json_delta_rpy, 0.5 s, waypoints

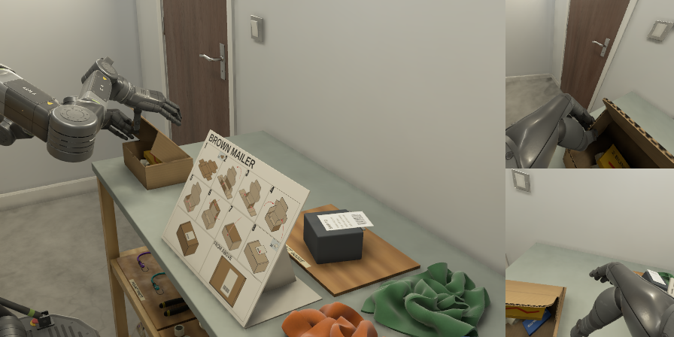R 452 -187 1046, 27 31 -91, 93 -31 17, 96, tips 15 -10 124, 21 103 125, 4 104 126, -12 105 121, -28 103 103. L 470 88 933, 73 -30 -61, -38 -92 0, 1, tips 15 -37 124, 22 -52 126, 4 -52 124, -12 -46 122, -27 -50 109. Base. Camera -54 -1701 1571, 43 81 -39, 88 -47 -1

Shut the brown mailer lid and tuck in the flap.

{"right": {"position": {"x": 40.5, "y": 90.2, "z": 38.3}, "rotation": {"roll": -15.6, "pitch": -1.3, "yaw": 11.5}, "thumb": {"thumb_x": 0.0, "thumb_y": -0.1, "thumb_z": 0.0}, "index": {"index_x": 0.0, "index_y": 1.7, "index_z": -0.6}, "middle": {"middle_x": 0.0, "middle_y": 0.2, "middle_z": 0.0}, "ring": {"ring_x": -0.1, "ring_y": -0.1, "ring_z": 0.2}, "little": {"little_x": 0.0, "little_y": 0.1, "little_z": -0.1}}, "left": {"position": {"x": 0.4, "y": -0.2, "z": -1.7}, "rotation": {"roll": 0.0, "pitch": 0.3, "yaw": -0.3}, "grip": 0.00, "thumb": {"thumb_x": 2.0, "thumb_y": -10.9, "thumb_z": -3.0}, "index": {"index_x": -1.0, "index_y": 7.2, "index_z": -2.6}, "middle": {"middle_x": 0.0, "middle_y": -0.7, "middle_z": 0.0}, "ring": {"ring_x": 0.0, "ring_y": 0.1, "ring_z": 0.0}, "little": {"little_x": -0.1, "little_y": -0.3, "little_z": 0.0}}}
